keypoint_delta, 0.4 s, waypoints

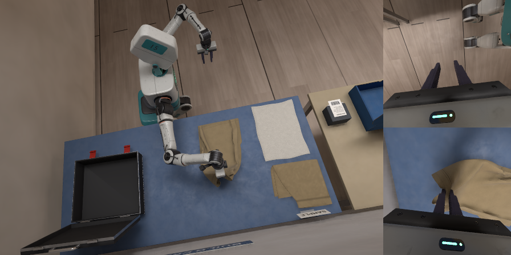R 9 1424 264, 10 99 -12, -16 13 98, 11. L -53 1443 1080, 0 100 0, -99 0 -16, 44. Base. Camera 1556, -11 92 36, 99 12 0

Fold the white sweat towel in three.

R475520494494502510499499500 L500500500
